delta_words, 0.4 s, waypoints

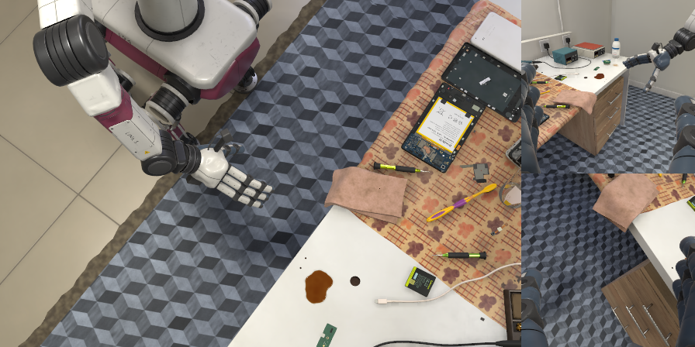R -32 1571 563, 78 63 5, 35 -37 -86, 126, tips 0 -75 145, 23 74 147, 0 74 147, -23 74 147. L 129 1387 965, -9 7 -99, -99 6 10, 126, tips 0 76 145, 23 -74 147, 0 -74 147, -23 -74 147. Camera 1689, 0 94 34, 100 1 0

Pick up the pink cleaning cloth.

R right 149 up 11 near 24 tipnear 5 cw 9 tipleft 9t500500500i500500500m500500500r500500500 L right 0 tipaway 0
